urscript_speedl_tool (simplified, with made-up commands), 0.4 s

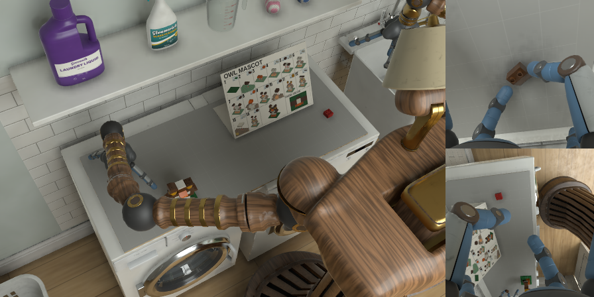R 680 1235 1252, 0 100 0, -37 0 -93, 44, tips 0 -32 179, 143 0 160, 0 32 179, -145 0 158. L -315 1633 961, 1 100 0, -44 0 -90, 39, tips 0 29 179, 146 0 157, 0 -30 179, -146 0 157. Base. Camera 1674, 4 83 56, 100 -5 0

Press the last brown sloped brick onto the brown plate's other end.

right: speedl(in_tool([0.000, 0.000, 0.000, 0.00, 0.00, 0.00]), a=5)
right: rq_move(198)
right: set_thumb([0.000, 0.000, 0.000])
right: set_index([0.000, 0.000, 0.000])
right: set_middle([0.000, 0.000, 0.000])
right: set_ring([0.000, 0.000, 0.000])
left: speedl(in_tool([0.000, 0.000, 0.016, -0.01, -0.01, 0.01]), a=5)
left: rq_move(237)
left: set_thumb([0.000, -0.016, 0.000])
left: set_index([0.000, 0.000, 0.000])
left: set_middle([0.000, 0.014, 0.000])
left: set_ring([0.000, 0.000, 0.000])
set_base([0.000, 0.000, 0.000])
